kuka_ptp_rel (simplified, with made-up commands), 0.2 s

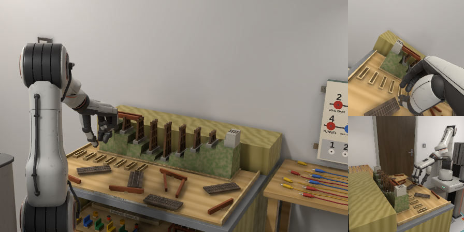R joints -34 2 115 -64 41 67, 600 249 988, 18 -1 -98, 98 -10 18, 17, tips 21 47 176, 33 86 178, 9 86 177, -14 57 94, -30 55 84. Torso joints 428. Base. Camera -714 -717 1597, 85 43 -30, 46 -89 3

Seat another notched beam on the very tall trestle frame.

PTP_REL {A1 -2.99, A2 -2.05, A3 3.85, A4 0.91, A5 3.36, A6 1.84}
GRIP(17.5)
